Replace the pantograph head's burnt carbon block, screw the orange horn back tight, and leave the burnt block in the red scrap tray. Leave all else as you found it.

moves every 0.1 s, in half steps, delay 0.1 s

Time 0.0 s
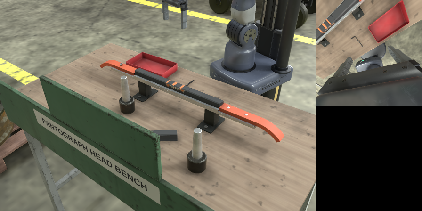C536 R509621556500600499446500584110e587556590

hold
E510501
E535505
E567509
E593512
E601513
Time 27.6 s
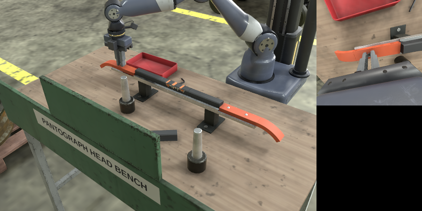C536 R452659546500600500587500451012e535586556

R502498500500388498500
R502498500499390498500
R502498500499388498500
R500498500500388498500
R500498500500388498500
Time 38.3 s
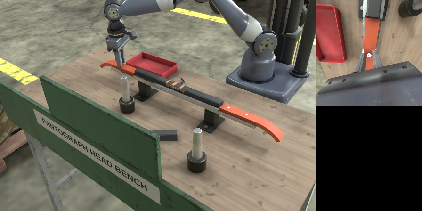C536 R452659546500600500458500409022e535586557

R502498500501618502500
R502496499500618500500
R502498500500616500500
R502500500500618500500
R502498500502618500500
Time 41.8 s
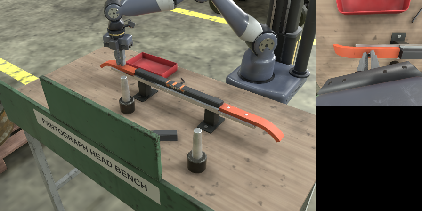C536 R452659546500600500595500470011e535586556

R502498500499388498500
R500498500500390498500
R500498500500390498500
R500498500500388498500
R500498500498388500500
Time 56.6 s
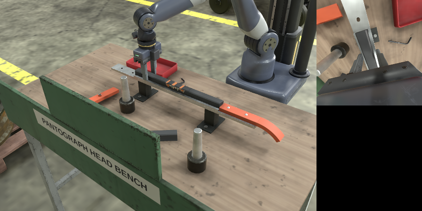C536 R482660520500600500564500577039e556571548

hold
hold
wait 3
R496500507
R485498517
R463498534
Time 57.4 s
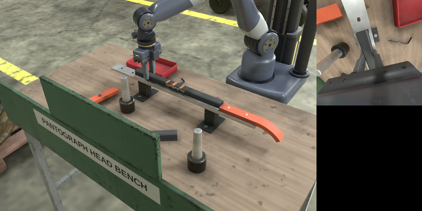C536 R482660520500600500564500577026e556571548

R442498551
R431498561
R426500564
R424498566
R424498566
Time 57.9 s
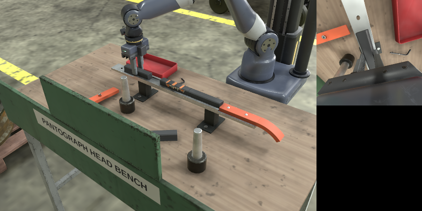C536 R468660532501600500564500577026e546577552

R426498564
R431494561
R454476544
R489458518
R538448495
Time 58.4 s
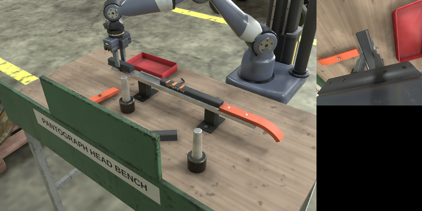C536 R451658547501600500564500577026e534587557

R579450478
R602466470
R609490467
R611508468
R609520469
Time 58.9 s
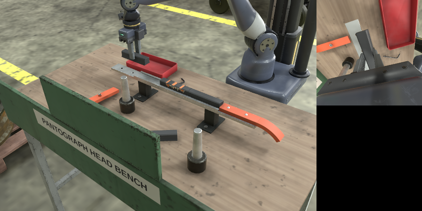C536 R471649541500600500564500577026e553571556

R607532469
R602540470
R602544470
R602546470
R602548472500500500500
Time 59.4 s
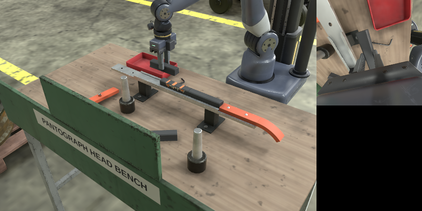C536 R500658532500600500564500577026e572562556

R602548472
R600548471
R594548472
R571548479
R542544488
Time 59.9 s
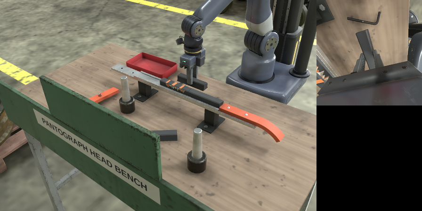C536 R527672524500600500564500577026e584559555

R519536497
R504524499
R500514500
R500508502500500500518
R500504502
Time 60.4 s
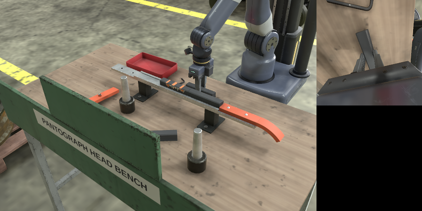C536 R533681522500600500564500577026e581560552

hold
hold
hold
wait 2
R500500500
R498502500
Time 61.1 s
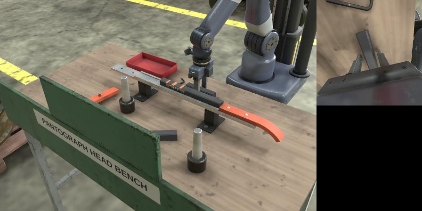C536 R533682522500600500564500577044e581560552

hold
hold
R500498502
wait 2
R500492500
R500482500
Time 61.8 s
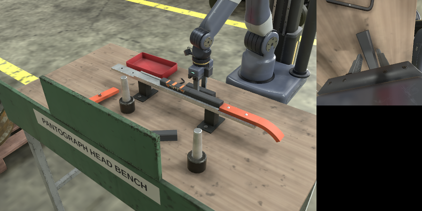C536 R532682522500600500564500577044e580560552

R496464499
R489448495
R476430488
R464420479
R450420471
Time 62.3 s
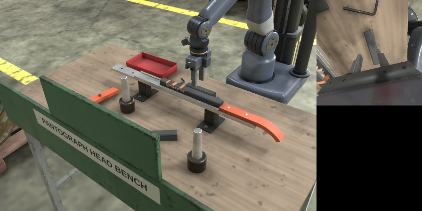C536 R529668520500600500564500577044e586558555

R439428464
R428446459
R422462456
R426480457
R437492464
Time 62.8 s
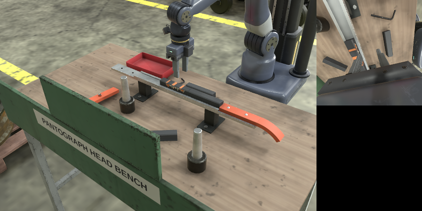C536 R510652509500600500564500577044e579560551

R456496477
R476498488
R491500494
R495500497
hold
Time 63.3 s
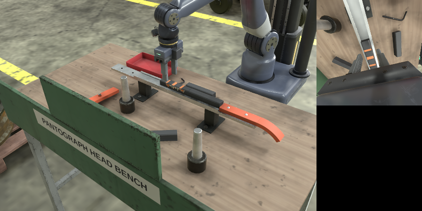C536 R502652504500600500564500577044e570564546

hold
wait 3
R507502498
R513508491
R518518484
R523524481500502500496
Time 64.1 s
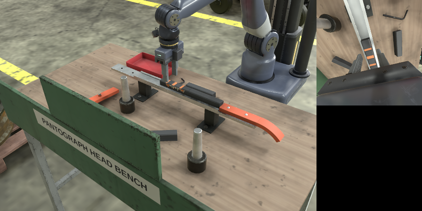C536 R502653503500600500564500577044e570564545

R521526482
R515526489
R505520495
R502512499
hold
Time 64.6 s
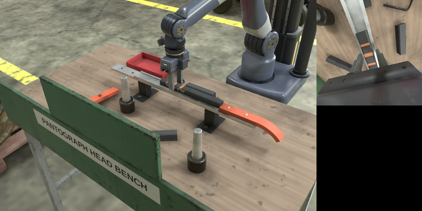C536 R507659499500600500564500576040e570565543

R501500502
R500498502500498500460
hold
R501500502500500500500
R501500502
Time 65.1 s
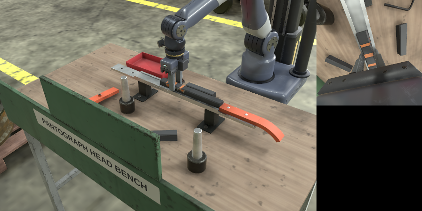C536 R507660499500600500564500577027e570565543

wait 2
R494500507
R484500515
R463500534
R437500554
R424500566
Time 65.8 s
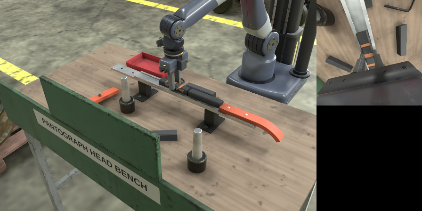C536 R505660501501600500564500577026e568566543

R419500568
R419500570
R419500570
R419500570
R419500570
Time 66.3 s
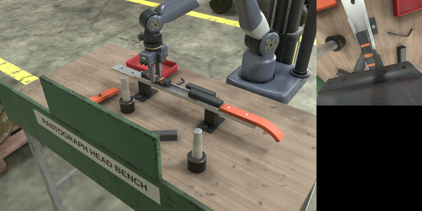C536 R486660516501600500564499577026e558570547

R416500572
R416500572
R416500572
R421500569
R421498569
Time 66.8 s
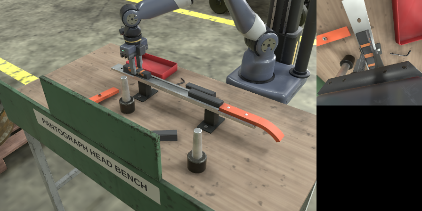C536 R467660533501600500564499577026e545577552

R424496568
R434486558
R460476546
R508476543
R551484552500500500500
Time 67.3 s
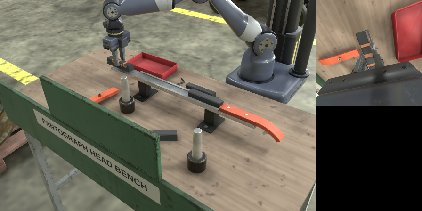C536 R450658548500600500564500577026e534587557

R577498562
R588516569500498500500
R588528569
R585532566
R574530558500498498500
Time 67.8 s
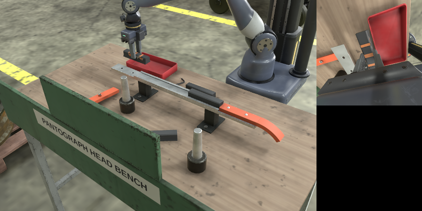C536 R469660565500600500563500577026e550573565

R561524546
R540516530
R522508518500500500500
R512502509
R505498503
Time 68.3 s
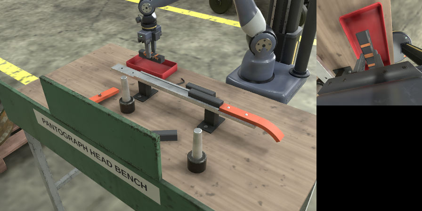C536 R483666576500600500563500578026e558568569

hold
R502500500
hold
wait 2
R500506500
R500516502
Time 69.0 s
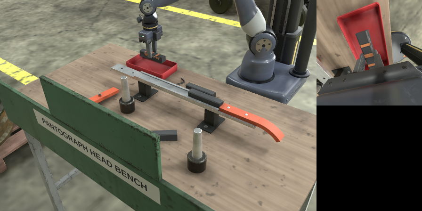C536 R484666576500600500563500578026e558567570

R497530503
R495540503
R495544503
R497544503
R498536501
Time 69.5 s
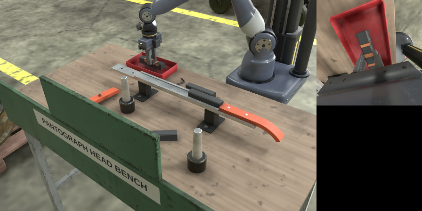C536 R482676577500600500563500578026e554570570

R500524502
R502514500
R502510500500500500518
hold
hold
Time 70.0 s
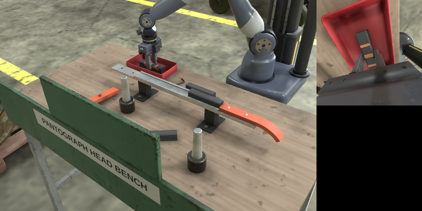C536 R482682578501600500563500578036e550573571

hold
hold
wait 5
R502492499
R502482499
R500466498
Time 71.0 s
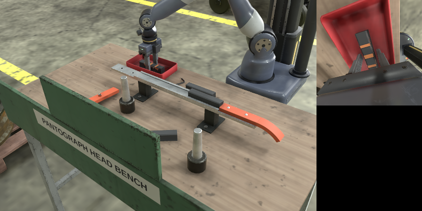C536 R482681577500600500563500578044e550572571

R501454496
R502446484500496500500
R500440467500494500503
R502440443500492500500
R503444422500488500500
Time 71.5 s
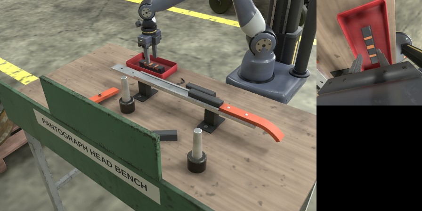C536 R482669574500600500561500579044e556569569

R503446406500486500500
R502452400500484500500
R502456393500482500500
R502462393498484500500
R501472389498484500500
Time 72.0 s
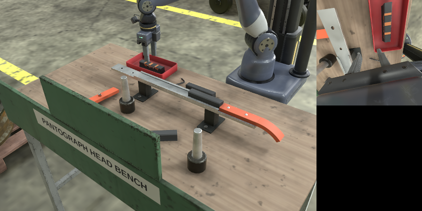C536 R483654548500600501549499587047e561566559

R501484387500482500500
R502492385500482500500
R502498385498482500500
R504504386498482501500
R504510386498482501500
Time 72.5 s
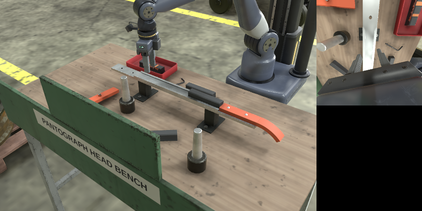C536 R483650516500600500534499594047e559569547

R503520387500482500500
R500528391500482500500
R500536391498482500500
R502540393498484500500
R502544393498484500500
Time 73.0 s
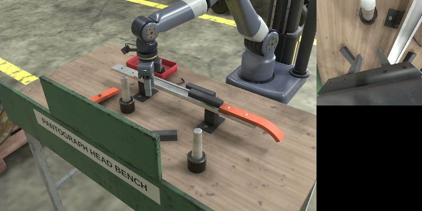C536 R483657485500600500517500599047e552579531

R503542398498484501500
R504536410500486502500
R502528426500488500500
R499518452498492500500
R500510473498496501500
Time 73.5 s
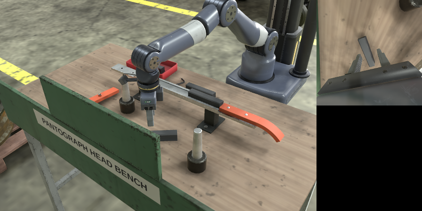C536 R484668459500600501503499600047e546597515

R501504488
R501502496500498500500
hold
hold
hold
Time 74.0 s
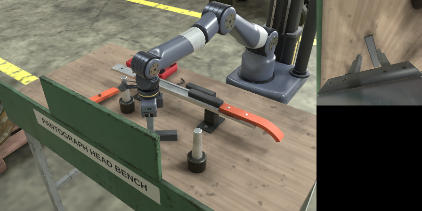C536 R484669454500600500501500600047e546600512

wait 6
R505504505
R511514507
R520528509
R526538511500500500493
R522538510
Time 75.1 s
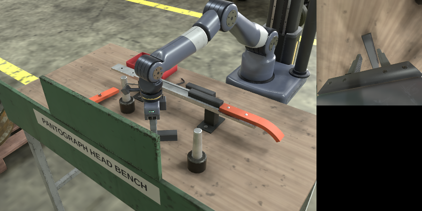C536 R487674456500600500501500600047e547598513

R515534508
R507522504
R501512502
hold
R501500502
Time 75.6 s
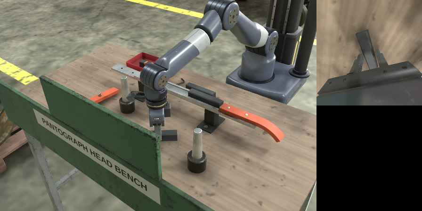C536 R489681457500600500501500600040e548597513

R501498502498500500460
hold
hold
hold
hold
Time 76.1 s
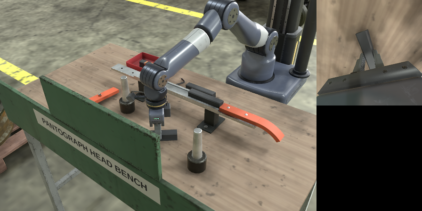C536 R489681457500600500501500600026e548596513

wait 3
R500484502
R499466506500502500500
R492438523500506502500
R486416540500508500500
R482402549500510500500
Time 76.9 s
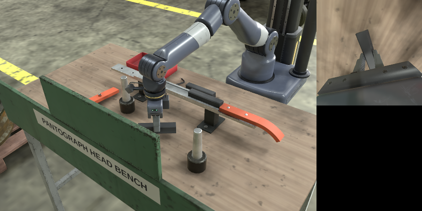C536 R488672460500600499504501600026e549593515

R479404552500512500500
R478404556502514500500
R477410558502514500500
R473424566500514500500
R469440575500516500500
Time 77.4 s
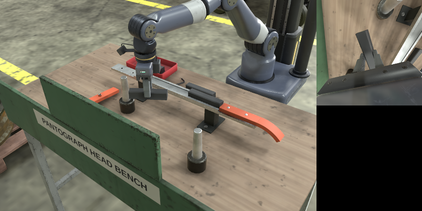C536 R482646475500600500516500599026e550584525

R466462588500518500500
R464480596500522500500
R460492601500524500500
R458498603500522500500
R458504605500522500500
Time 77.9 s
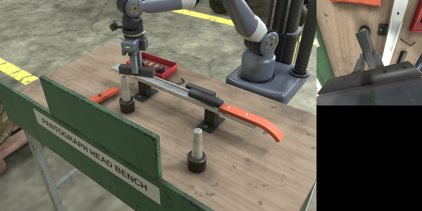C536 R471639500500600500535500594026e548580537

R460508603502524500500
R460516603502524500500
R458522601500522500500
R458526601500522500500
R461528598500522500500
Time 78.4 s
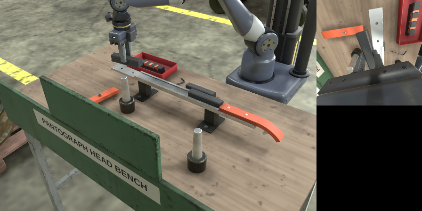C536 R459644529500600500554500584026e542581549

R470532581502518500500
R477540560502514500500
R492546531500508502500
R504544507
R507534496
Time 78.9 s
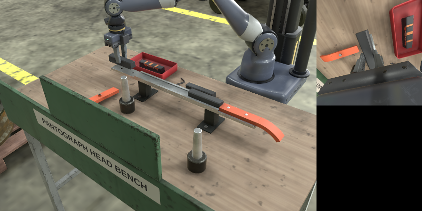C536 R453655545500600499565500576026e536585556

R505524495
R502514499
R502506499
hold
hold
R504502499
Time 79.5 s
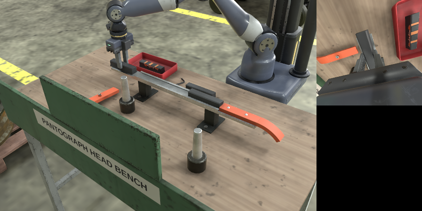C536 R454660544500600499565501576026e536585556

R507500496
R515500489
R522500485
R526500480
R529500476
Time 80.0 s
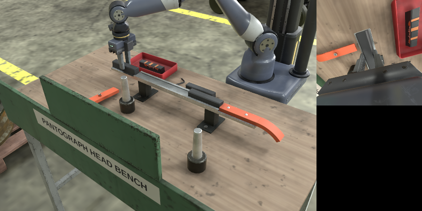C536 R457660542500600499565501576026e538583555

R539500468
R551500459
R564502450500500498500
R570502443
R572502442
